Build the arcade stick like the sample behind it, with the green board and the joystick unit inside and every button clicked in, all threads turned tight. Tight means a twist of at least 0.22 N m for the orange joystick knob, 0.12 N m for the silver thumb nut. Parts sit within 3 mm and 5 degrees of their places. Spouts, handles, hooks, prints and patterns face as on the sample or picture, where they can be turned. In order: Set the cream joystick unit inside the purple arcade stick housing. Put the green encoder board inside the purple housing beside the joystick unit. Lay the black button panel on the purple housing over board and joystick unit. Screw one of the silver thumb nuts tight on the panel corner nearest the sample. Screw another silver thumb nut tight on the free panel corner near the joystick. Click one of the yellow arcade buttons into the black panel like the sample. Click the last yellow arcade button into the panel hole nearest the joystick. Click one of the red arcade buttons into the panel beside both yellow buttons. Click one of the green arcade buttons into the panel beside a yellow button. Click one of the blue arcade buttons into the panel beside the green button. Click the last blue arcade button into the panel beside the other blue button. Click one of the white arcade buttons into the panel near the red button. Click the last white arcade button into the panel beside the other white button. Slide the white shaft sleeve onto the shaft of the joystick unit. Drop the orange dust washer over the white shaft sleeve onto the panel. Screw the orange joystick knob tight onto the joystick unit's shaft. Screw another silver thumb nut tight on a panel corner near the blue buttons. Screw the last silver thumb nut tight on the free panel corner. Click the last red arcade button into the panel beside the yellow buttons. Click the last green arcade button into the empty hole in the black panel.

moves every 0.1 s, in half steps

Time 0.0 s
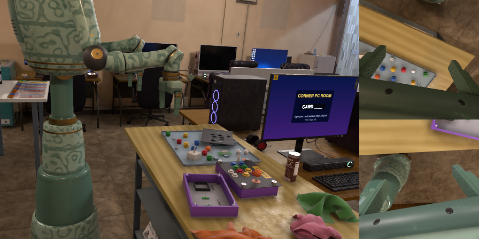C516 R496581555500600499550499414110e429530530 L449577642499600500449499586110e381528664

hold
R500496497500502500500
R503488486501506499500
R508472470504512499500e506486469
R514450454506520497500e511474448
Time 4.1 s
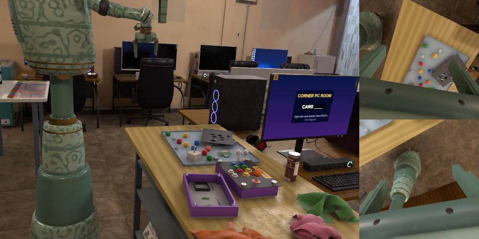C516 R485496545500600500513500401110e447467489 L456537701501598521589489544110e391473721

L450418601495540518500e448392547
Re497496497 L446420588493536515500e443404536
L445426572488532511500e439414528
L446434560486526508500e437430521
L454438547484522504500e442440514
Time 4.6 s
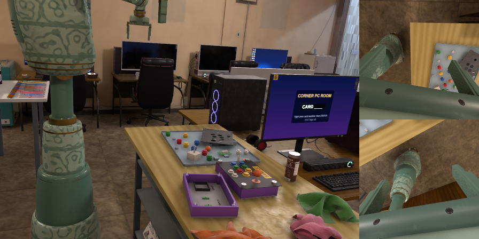C516 R485496545500600500513500401110e447467489 L442516723496599513599502512110e374448731

L458450534486520500500e449454510
L466458525487516498500e452464507
L473466518489512497500e460474505
L480476511492510497500e472482502
L487484507494506497500e482488501
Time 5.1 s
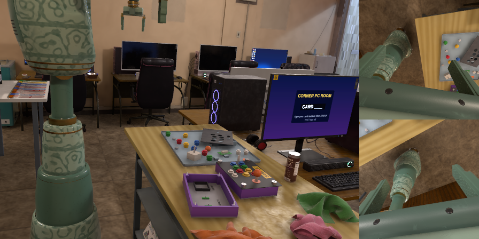C516 R485496545500600500513500401110e447467489 L433505730500600501600500497110e362438733

L494492503
hold
hold
hold
R500502500 L500502500
R500508500e501512501 L500508500e500518503
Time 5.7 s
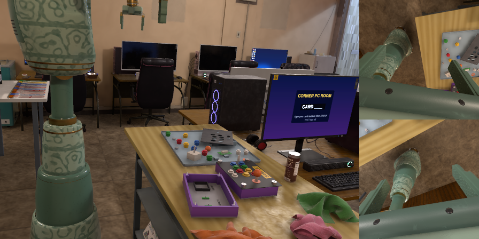C516 R485496545500600500513500401110e447467489 L432505730500600500600500496110e361438733

R499516499e501520501 L499516499e498532504
R497522500e500522500 L500522500e498538504
R499526501e500526500 L500528500e500540503
R500532500e500532500 L500534500e500546503
R500540500e500538500 L499540499e500552503
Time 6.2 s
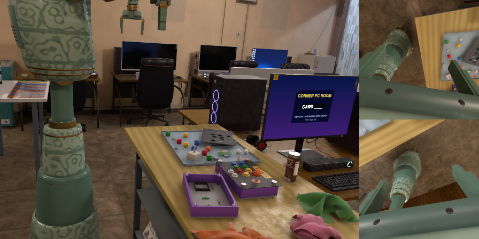C516 R485503545500600500513500401110e447474489 L432512730500600500600500496110e360449734

R500546500e500542500 L497544500e500554503
R499550499e499546499 L500550500e500558503
R499554499e497550500 L500554500e501560504
R500544500e500542500 L500544500e500550503
R500540500e500540500 L500540500500502500500e499546501
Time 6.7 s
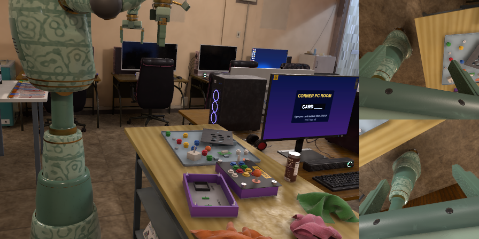C516 R485517545500600500513500401110e447486488 L432525730500600500600500496110e360464735

R499540499e500542500 L499540499e501546501
R500540500e500540500 L497540500e500546503
R499534501e501534501 L500534500e499540501
R499536501e500536500 L500536500e500542500
R499540499e500542500 L500540500e501546501
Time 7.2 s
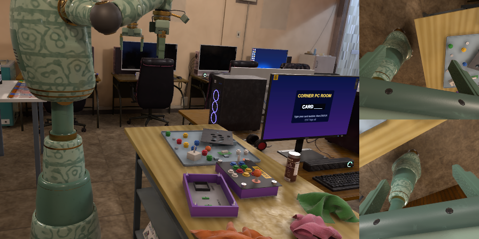C516 R485528545500600500513500401110e447497488 L432536730500600500600500496110e360476735

R499540499e501542501 L499540499e500546503
R500536500e501538501 L499538499e500542503
R500534500e501532501 L499534501e501536501
R500530500e500532500 L499530501e500534500
R499536499e501538501 L500536500e501542501
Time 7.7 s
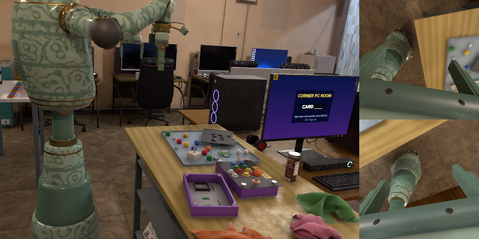C516 R485538545500600500513500401110e447508488 L432547730500600500600500496110e360488735

R500540500e501540501 L500538500e501546501
R500542500e501542501 L500542500e500548503
R500542500e501542501 L500542500e500546503
R499538501e501542501 L499540499e500544503
R497536500e501540501 L499538499e500542503
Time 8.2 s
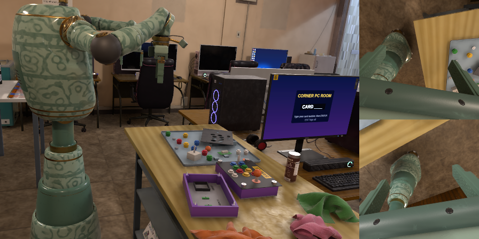C516 R485549545500600500513500401110e447520489 L432558730500600500600500496110e360501736

R499538499e501538501 L500536500e501542501
R500542500e501542501 L500540500e500546503
R500540500e503542503 L500540500e500546503
R500540500e501544501 L500540500e501546504
R499538499e501542501 L499538499e501544504
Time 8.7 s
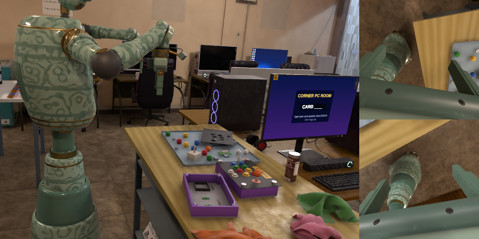C516 R485561545500600500513500401110e447532489 L432569730500600500600500496110e360513737

R499538499e501542501 L497540500e501544504
R500544500e501544501 L499544501e501548504
R500544500e501544501 L500544500e501548504
R500542500e501546501 L500542500e501548504
R500542500e503546503 L500542500e501548504
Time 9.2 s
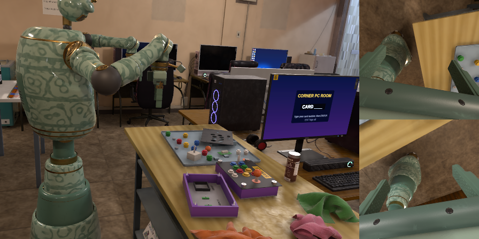C516 R485572545500600500513500401110e447544489 L432581730500600500600500496110e360526738

R499542499e501544501 L500542500e501546504
R499542499e501544501 L499542499e503548506
R500540500e503544503 L499540499e503550506
R500540500e503542503 L500540500e503548506
R499540499e501542501 L499540501e503546506
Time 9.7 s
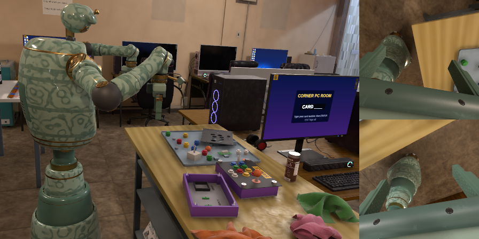C516 R485584545500600500513500401110e447556489 L432593730500600500600500496110e361540740

R497538500e501542501 L497538500e501546507
R499532501e504540502 L499532499e503546506
R500526500e504532502 L500524500e503536503
R499520499e501520501 L500518500e500528503
R499512499e499510499 L499512499e501518501
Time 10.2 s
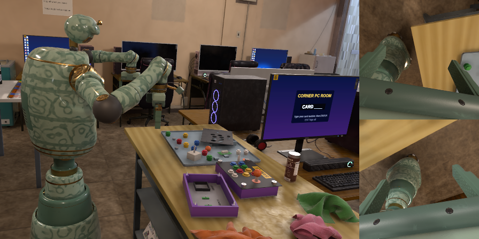C516 R485592545500600500513500401110e448566489 L432601730500600500600500496110e361550741

R499506499 Le499510501
R499502499
hold
hold
hold
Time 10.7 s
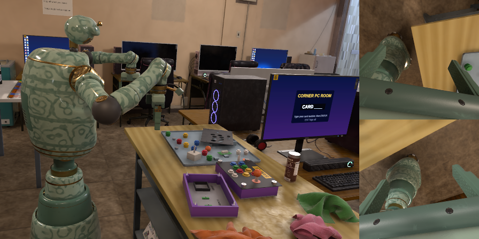C516 R485593545500600500513500401110e447567489 L432602730500600500600500496110e361552741

B501498497
B503494488
B505489476
B508484464
B510478453
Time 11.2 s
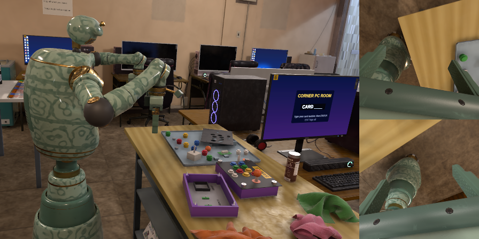C516 R484593535500600500506500400110e444567481 L445602723500600500599500489110e375552739

B511474445
B513470437
B514468431
B514466427
B515465425
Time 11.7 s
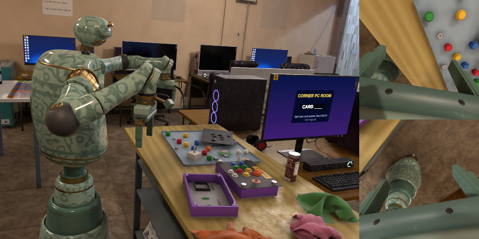C516 R477593493500600500478500402110e425567455 L490602685500600500592500462110e422552722

B515464425
B515465427
B514467431
B513470437
B511474444
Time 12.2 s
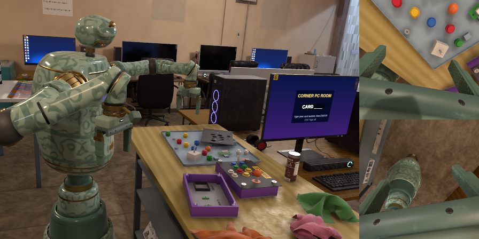C516 R458594455500600500453500412110e398567433 L522602637500600500579500439110e467552690

B509479453
B508483463
B506488475
B503494487
hold
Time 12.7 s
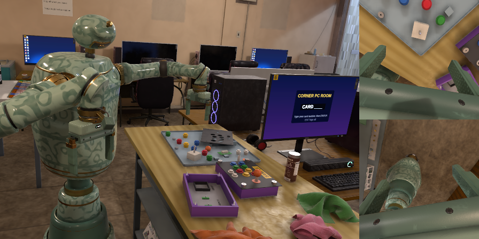C516 R448594443500600500444500417110e383567426 L531602617500600501572500431110e484552672

hold
hold
hold
hold
hold
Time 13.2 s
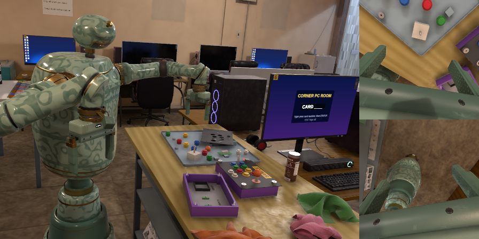C516 R448593443500600500444500417110e384567426 L530602617500600500572500431110e484552673

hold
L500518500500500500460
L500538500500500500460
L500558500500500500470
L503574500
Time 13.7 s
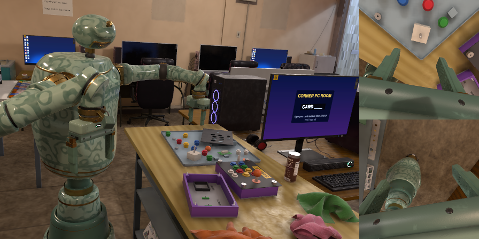C516 R448593443500600500445500417110e384567426 L531612618500600501572500431065e484555673

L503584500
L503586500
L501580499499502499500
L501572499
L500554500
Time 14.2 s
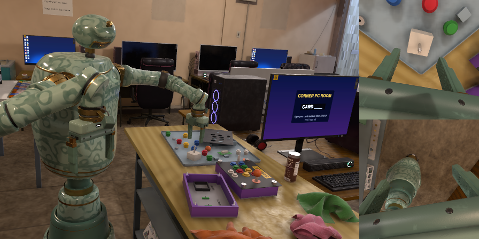C516 R448593443500600500444500417110e384567426 L531634618500600500572500430065e485566671

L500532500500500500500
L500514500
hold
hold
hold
